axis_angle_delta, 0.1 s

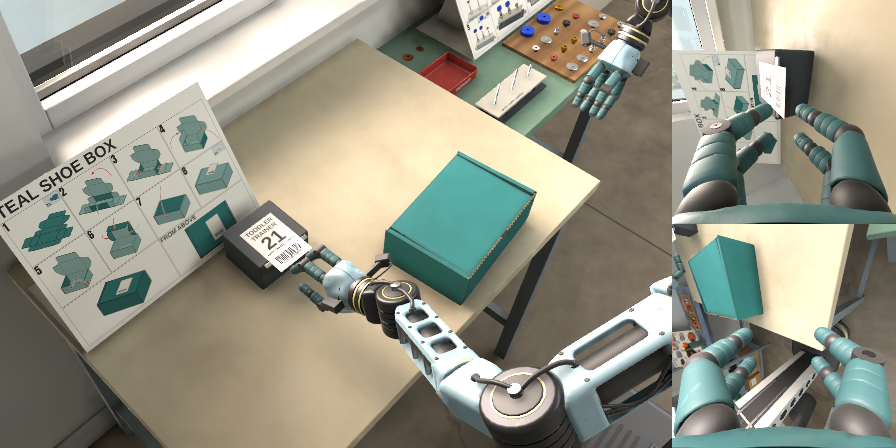R 430 -263 931, 0 64 -77, 0 -77 -64, 64, tips 18 -40 131, 19 40 131, -19 40 131, -19 -40 131. L 598 381 881, 88 -2 -47, -47 1 -88, 23, tips 18 20 131, 19 -20 131, -19 -20 131, -19 19 131. Base. Camera 129 846 1866, 41 -46 -79, -74 -67 1

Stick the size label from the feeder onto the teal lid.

right position: 0.0 0.0 0.0; rotation: 0.76 -0.65 0.08 0.1; gripper: 6.4; index: 0.0 0.0 0.0; middle: 0.0 0.0 0.0; ring: 0.0 0.0 0.0
left position: 0.0 -0.1 0.0; gripper: 2.3; thumb: 0.0 0.0 0.0; index: 0.0 0.0 0.0; middle: 0.0 0.1 0.0; ring: 0.0 0.0 0.0
base: -0.7 -0.5 -1.8
